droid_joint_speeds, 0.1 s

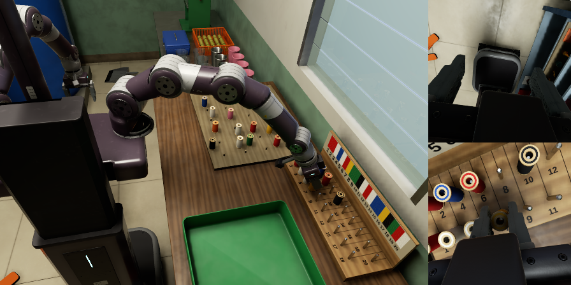R joints 112 56 22 56 16 18 -24, -151 -775 80, -10 -48 -87, -98 20 0, 25. L joints -17 55 9 81 0 36 17, 514 51 55, 0 0 -100, 0 -100 0, 94. Torso joints 772. Base. Camera -704 -254 862, 70 -19 -68, -22 -97 5

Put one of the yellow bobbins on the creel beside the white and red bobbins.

[0.00, 0.07, 0.01, -0.05, 0.03, -0.03, -0.03, 0.78, 0.00, 0.00, 0.00, 0.00, 0.00, 0.00, 0.00, 0.00, 0.000, 0.000, 0.000, 0.00]
